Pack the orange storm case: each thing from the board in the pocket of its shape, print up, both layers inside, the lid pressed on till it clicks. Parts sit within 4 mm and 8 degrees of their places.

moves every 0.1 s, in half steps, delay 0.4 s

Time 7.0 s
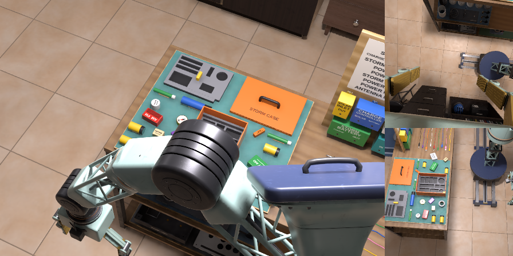C557 R439878393500600500591500458176e505700361

hold
B500504500
B500513500
B500525500
B499536500
B499546500
B500553501
B499558501
B499559500
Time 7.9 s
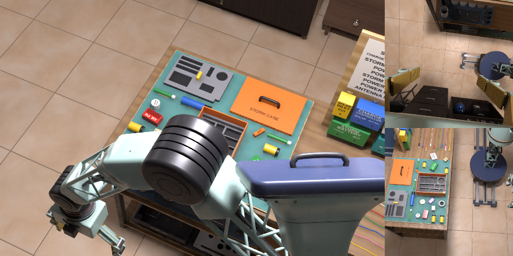C557 R433877396499600500591501458176e500700364

B500557500
B500552500
B499545500
B499537501
B500526501
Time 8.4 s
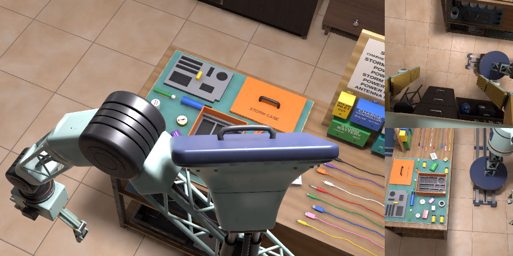C557 R405878408500600500591500458176e473700376

B500513500
hold
hold
hold
hold
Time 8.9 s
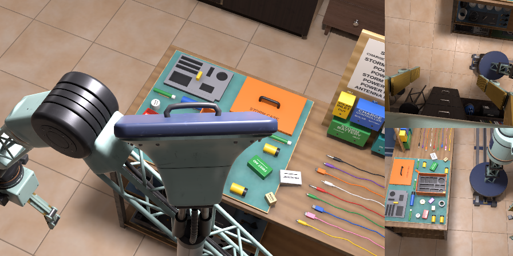C557 R385878417501600500591499458176e452700385

hold
R508498509
R517496520500500500491
R530492538
R537490546500500500481
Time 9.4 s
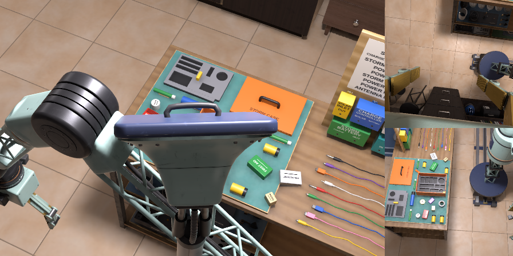C557 R386878417500600500591500458176e452700386

R524494530
R508498509
hold
hold
hold
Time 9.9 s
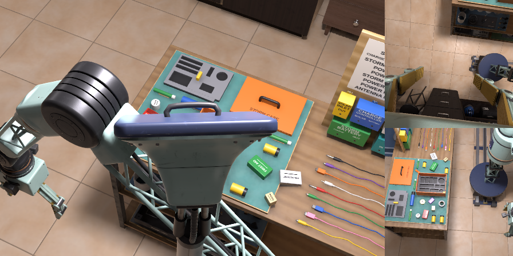C557 R392876425500600500591500458157e456698390

hold
hold
R502500501
B500499501
R502500501
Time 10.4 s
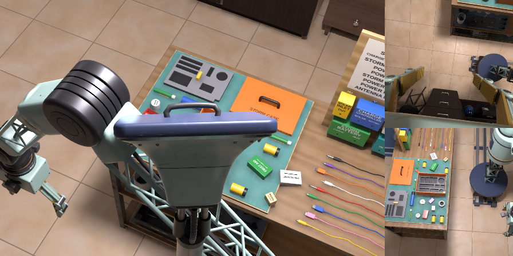C557 R393876425500600500591500458157e456698391

hold
hold
R501500508500496500497
R502500520500492500492
R502500538500486500500
R502500554500480500487
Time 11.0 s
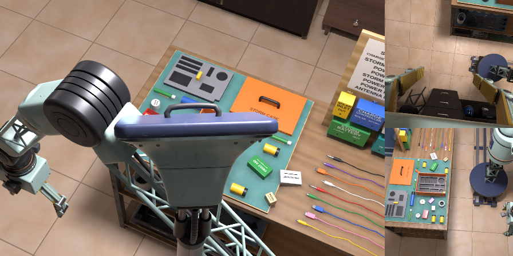C557 R393876425500600500591500458157e456698390

R505496575500472500500
R511496587500466500489
R517496592500466500500
R521494593502464501489
R525492591502464501500
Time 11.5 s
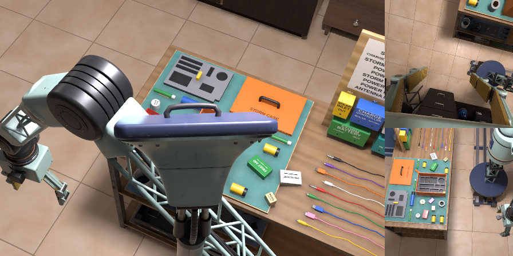C557 R394876435500600500596500471140e457700395

R531490591503464500490
R534488591504464501500
R540486586503464500490
R545484584503464500500
R547486584503464500489
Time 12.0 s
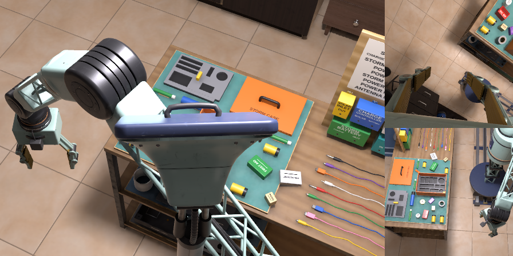C557 R399874460500600499600500506117e462704409

R551482582503464500500
R554480579503464500489
R557478576503464500500
R561476574503464500490
R566474571503464500500
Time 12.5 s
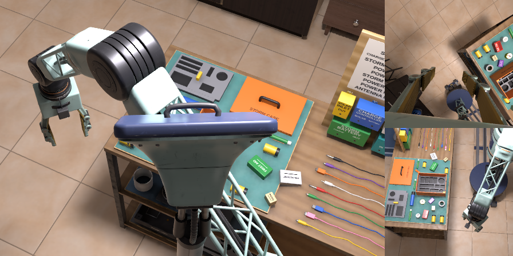C557 R411870484500600499591501541092e471705422

R569474568501464498489
R571474565501464498500
R571474559503466497492
R567474548503470497500
R556476539501474498497
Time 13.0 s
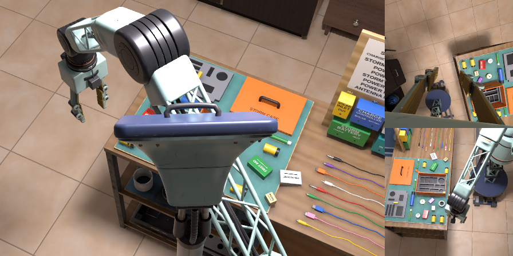C557 R428863505499600499571501571070e483705431

R544482529501480498500
R530488520501486498500
R517492511501492498500
R509496508
R503498503501498498500
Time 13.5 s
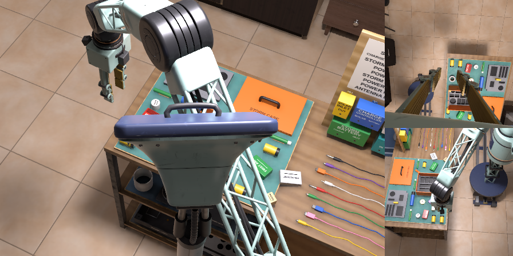C557 R446856519499600499547501588054e495703437

hold
R500500500
hold
hold
R506500502500502500500 B500500502
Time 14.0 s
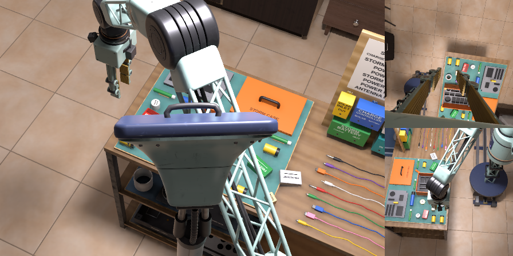C557 R449854521499600500541501591054e498702438

R513500506 B500500504
R519500511500504500500 B500500507
R527500515 B500500510
R533500517500504500500 B500500513
R540500520501506498500 B500500515
R546500523501508498500 B500500517
R551500527500508500500 B500500518
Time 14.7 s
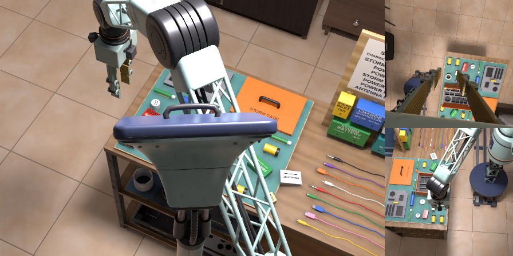C557 R450854521500600500542500591054e498702438

R554500529500508500500 B500500520
R558500530500508500500 B500500521
R559500529500508500500 B500500522
R562500531501510498500 B500500523
R560500531501510498500 B500500523
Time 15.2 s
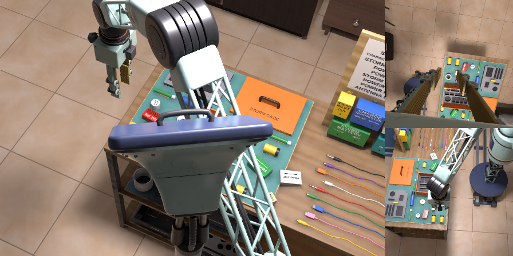C557 R450854521500600500542500591054e498701438

R558500530501508498500 B500500522
R557500529498508499500 B500500521
R555500528498508499500 B500500520
R548502527501506498500 B500500518
R543500523501506498500 B500500516
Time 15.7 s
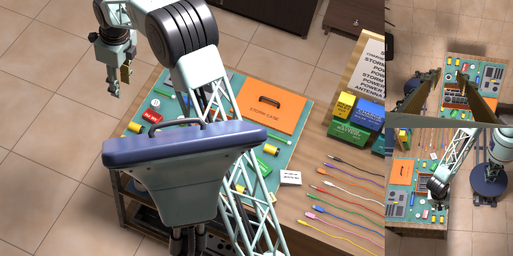C557 R449854521499600500542500591054e498701438

R539500519500506500500 B500500515
R533500517500506500500 B500500512
R524500512 B500500509
R516500508 B500500507
R511500506
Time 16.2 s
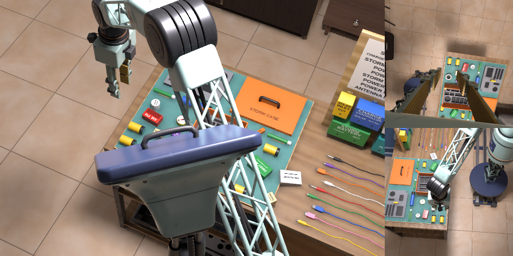C557 R449854521500600500541500591054e497701438

R503500503500502500500
hold
hold
R500500500
R500502500
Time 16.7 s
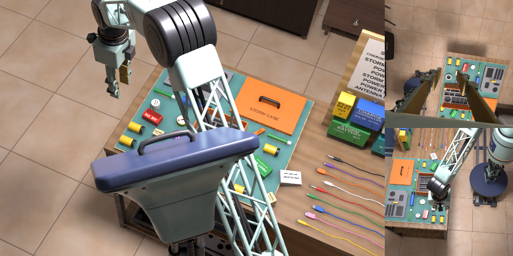C557 R449854521500600500541500591054e497701438

R500510500e500510500
R500518500e500520500
R500526500e500526500
R500530500e500532500
R500538500e500538500
R500546500e499542502
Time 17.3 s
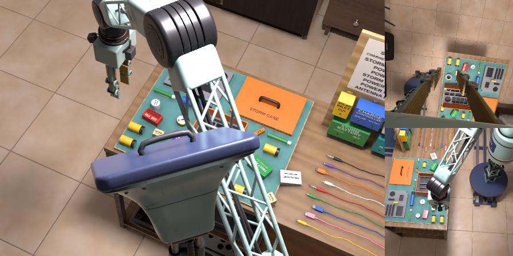C557 R449855521500600500541500591054e497702438

R500550500e497544503
R500546500e499542502
R500540500e500540500
R500540500e500540500
R500538500e501538498
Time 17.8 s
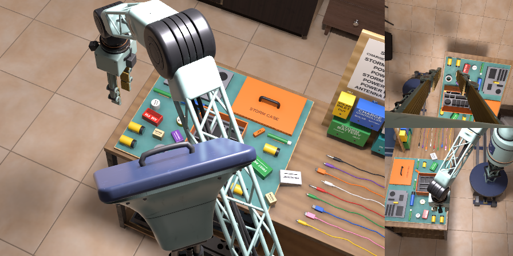C557 R449865521500600500541500591054e497711438

R500540500e501540498
R500540500e500542500
R500542500e500542500
R500540500e500540500
R500540500e500540500
